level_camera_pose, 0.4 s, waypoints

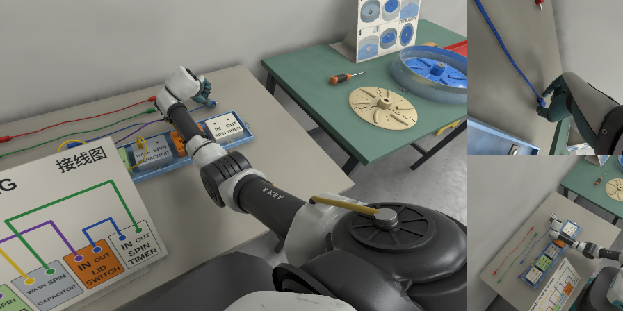R -72 541 655, 58 79 23, -46 9 88, 12, tips 15 27 125, 15 66 126, 6 43 74, -10 40 66, -21 39 59. Base. Camera 557, 3 80 60, 100 -3 0
R482635414558579523454509588012t500500500i500500500m500500500r500500500l500500500 B500500500

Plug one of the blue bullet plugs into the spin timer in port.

R482636414558579522454509588003t500506500i501493499
